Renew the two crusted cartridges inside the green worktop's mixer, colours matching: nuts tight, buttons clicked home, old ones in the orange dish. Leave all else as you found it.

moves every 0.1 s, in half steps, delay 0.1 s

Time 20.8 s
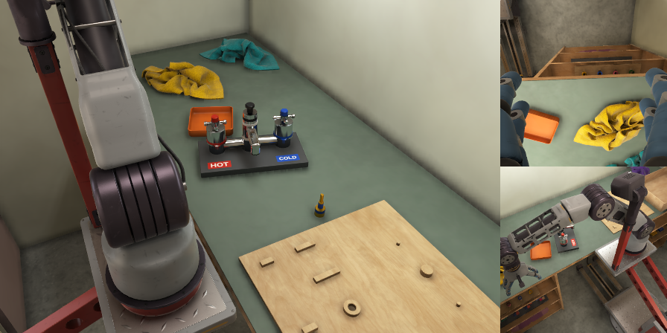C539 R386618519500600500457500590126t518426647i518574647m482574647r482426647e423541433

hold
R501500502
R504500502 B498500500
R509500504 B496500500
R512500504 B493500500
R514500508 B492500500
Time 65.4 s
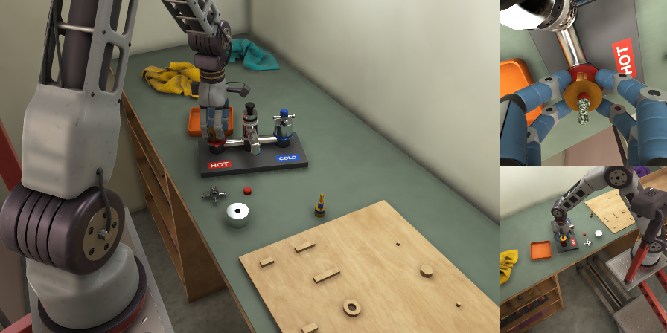C539 R474655470500600500486500401023t518480647i518519647m482519648r482480647e450527407

Rt500505498i500493498m500491497r500508497
Rt500514495i500482492m500479491r500521491
R500500500500496500500t500522491i500472486m500469485r500532485
R500500500500474500500t500522490i500470484m500468483r500533483
R500500500500446500500r500531484
R500498500500416500500t499517492i500474487m500472486r500528487
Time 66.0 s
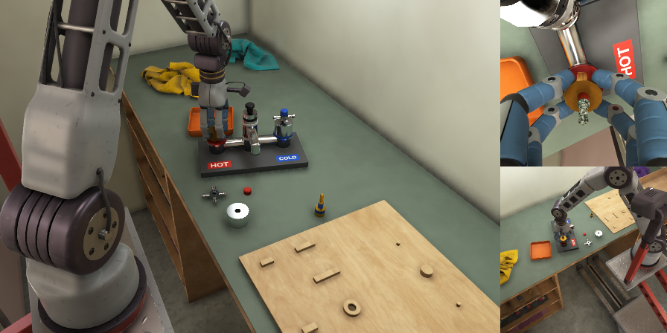C539 R474656470500600500493500400017t519484646i518517646m482516646r482483646e450527407

R500498500500396500500t499513494i500480491m500478490r500522490
R500498500500388500500
R500498500501386502500t499515493i500476489m500475488r500525488
R500500500501384502500t499518492i500473487m500472486r500528486
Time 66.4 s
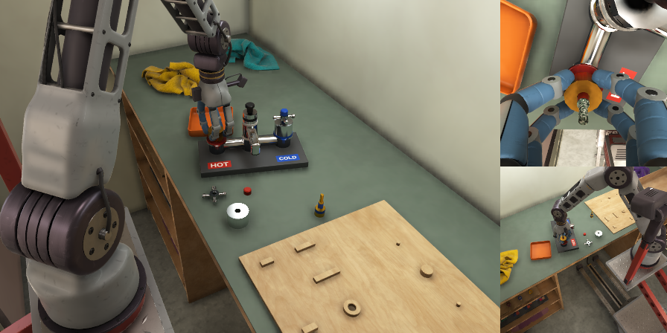C539 R474656470500600500558500419017t519483646i518517646m482516646r482482646e450527407

R500500500500384500500t499520491i500471485m500469484r500531484
R500498500500384500500
R500498500500384500500
R500500500501384502500
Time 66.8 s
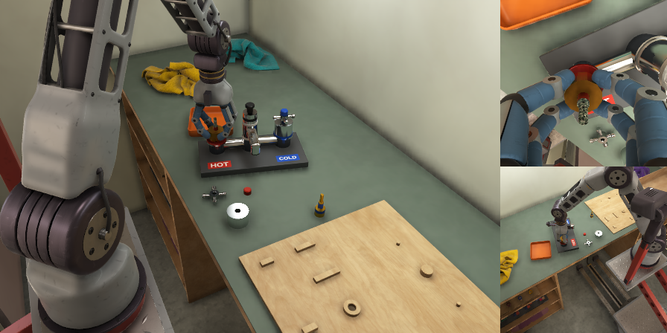C539 R474656470500600500599500489017t519484645i518517646m482516646r482483646e450527407

R500500500501386502500
R500500500500386500500
R500500500500384500500
R499500498498384501500
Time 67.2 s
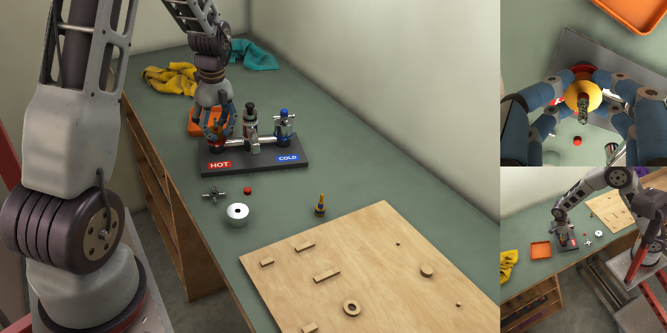C539 R474656470500600500575500566017t520484645i518517646m482516646r482483646e450527407

R499500498498386501500
R499500498500384500500
R499500498501384502500
R500500500499384503500
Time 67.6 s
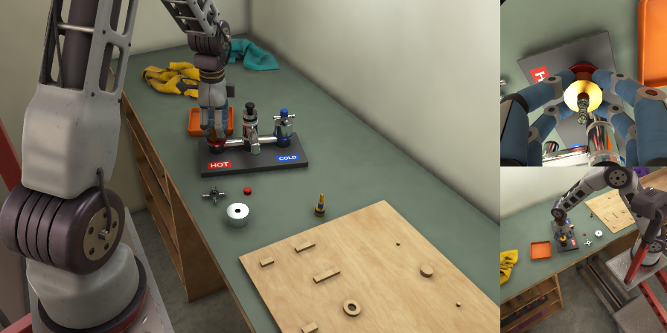C539 R474656470500600500501500600017t520484645i518517646m482516646r482483646e450527407

R502500499498386501500
R501500497500386500500
R499500498500384500500
R500500500500384500500t498519491i501470485m501469484r501530485
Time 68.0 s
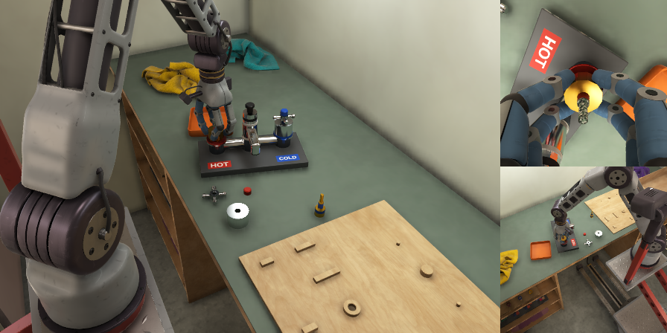C539 R474655470500600500427500568017t520484645i518517646m482516646r482483646e450527407

R502500499500384500500
R502500499500386500500i501470485m501470484r501530485
R502500499498386501500i501470485m501469484r501530485
R500500500498384501500i501470485m501469484r501530485
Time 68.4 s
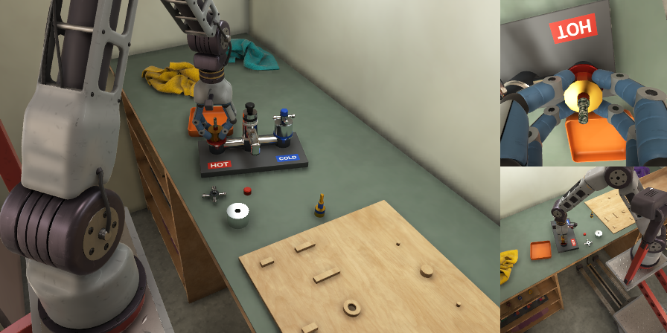C539 R474655470500600500400500492017t519484645i518517646m482516646r482483646e450527407

R500500500500388500500t499515494i501477490m501476490r501524490
R500500500501404502500t500505498i500492497m500491497r500509497
R502500499500426500500t500499500i500500501m500500501r500500501
R502500499500458500500i500501500m500501500r500499500
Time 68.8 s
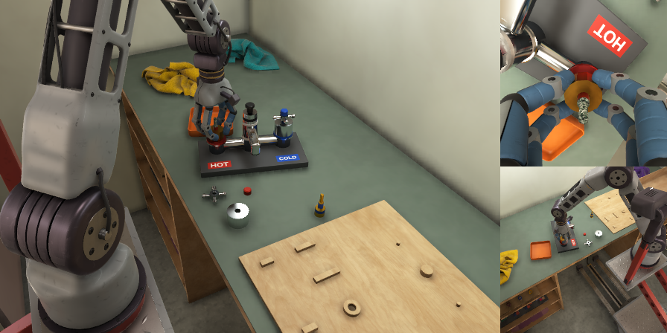C539 R474655470500600500435500424018t519483646i518517646m482517646r482482646e450527407

hold
R500500500500498500500t500500499i500500499m500500499r500500499
R500500500500504500500t500497499i500502499m500502499r500498499
R500500500500526500500t499494500i500506500m500507500r500495500
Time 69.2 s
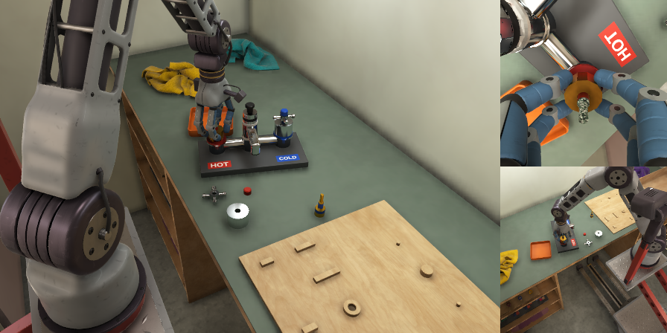C539 R474655470500600500450500413021t519481646i518519646m482519647r482480646e450526407

R500500500500554500500t499492501i500507500m500508500r500494500
R500500500499584498500t499496501i500505501m500506500
R500500500499604498500m500502500
R500500500500614500500r500500501
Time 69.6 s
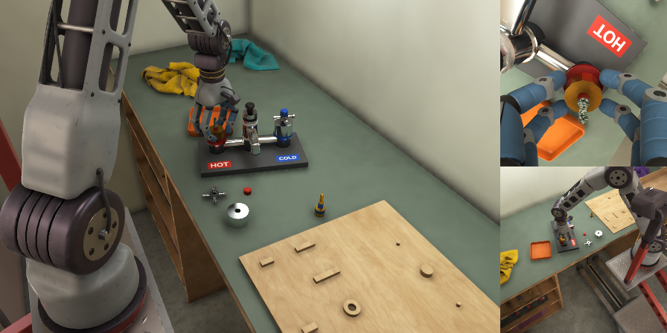C539 R474655470500600500423500436035t518474646i518525646m482526646r482475646e450527407

R500500500500616500500m500499500
R500500500500614500500r500501500
R500500500499614498500
R500500500499616498500
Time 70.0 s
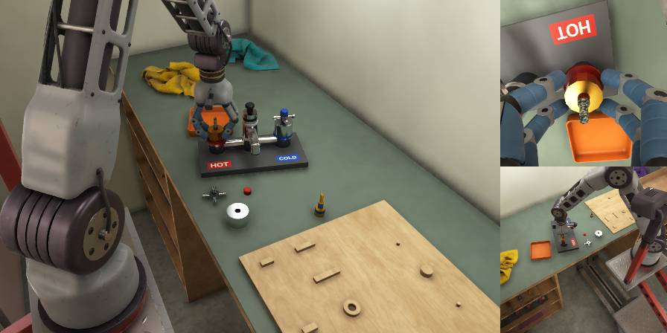C539 R474655470500600500401500514035t518475646i518526647m482526646r482474647e450526407

R500500500500616500500
R500500500500614500500
R500500500500614500500
R500500500500614500500
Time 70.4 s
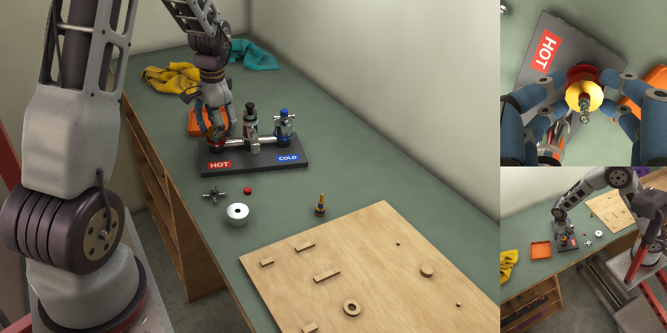C539 R474655470500600500444500583035t518475646i518526647m482526646r482475646e450526407

R500500500499616498500
R500500500499616498500
R500500500500616500500
R500500500500614500500
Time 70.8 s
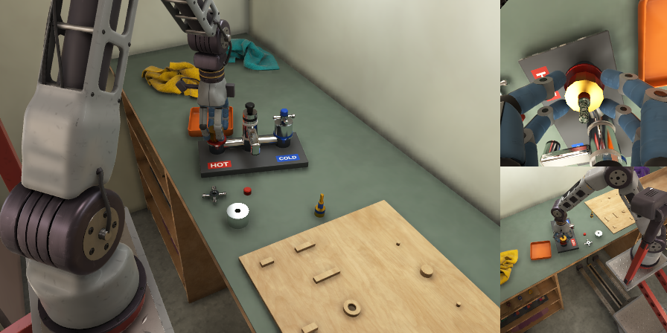C539 R474655470500600500523500597035t518475646i518526647m482526646r482475646e450527407

R500500500500614500500
R500500500499614498500
R500500500499616498500
R500500500499616498500
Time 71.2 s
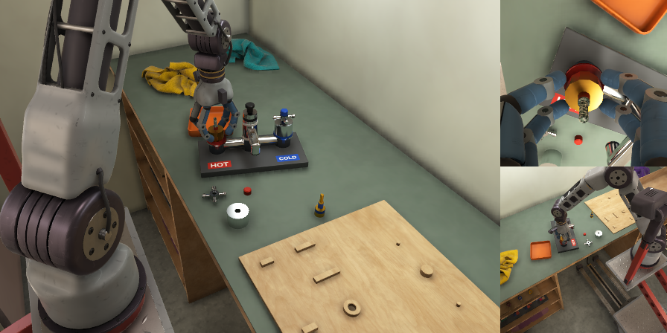C539 R474655470500600500588500548035t518475646i518526647m482526646r482475646e450527407

R500500500502616499500
R500500500502614499500
R500500500500614500500
R500500500500614500500
